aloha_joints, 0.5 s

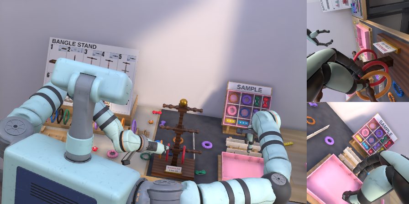R joints 75 74 -52 79 103 -68 25, 654 -360 934, 0 0 -100, 96 28 0, 38, tips 12 14 104, 18 65 106, 3 65 105. L joints 107 34 -111 108 17 -60 74, 562 -51 851, 80 6 -60, -17 98 -12, 3, tips 13 -31 105, 18 -47 106, 4 -47 105. Torso joints 173. Base. Camera -542 -430 1801, 79 31 -53, 41 -91 9
[1.874, 0.593, -1.929, 1.877, 0.297, -1.039, 1.296, 0.04, 0.013, -0.031, 0.105, 0.018, -0.047, 0.106, 0.004, -0.047, 0.105, 1.304, 1.287, -0.907, 1.372, 1.802, -1.193, 0.430, 0.47, 0.012, 0.014, 0.104, 0.018, 0.065, 0.106, 0.003, 0.065, 0.105, 0.173, 0.000, 0.000, 0.000]

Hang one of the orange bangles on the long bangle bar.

[1.864, 0.583, -1.926, 1.861, 0.283, -1.031, 1.292, 0.00, 0.013, -0.040, 0.102, 0.018, -0.042, 0.104, 0.004, -0.042, 0.103, 1.302, 1.286, -0.907, 1.370, 1.802, -1.191, 0.429, 0.47, 0.012, 0.014, 0.104, 0.018, 0.065, 0.106, 0.003, 0.065, 0.105, 0.173, 0.000, 0.000, 0.000]
